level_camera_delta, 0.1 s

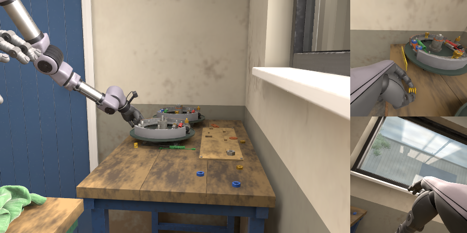R -280 36 556, 72 67 19, 69 -68 -24, 96, tips 15 -12 123, 26 105 124, 5 106 125, -16 106 122, -40 102 103. L -141 340 1489, 58 80 -15, -4 -15 -99, 2, tips 15 -34 124, 21 -58 125, 5 -44 71, -11 -40 63, -27 -38 57. Base. Camera 346, 0 19 98, 100 0 0

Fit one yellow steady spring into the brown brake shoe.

R500500500i500500500 L496488499505504504498t501493498i499507497m500500497r500500498l500500499 B500500500
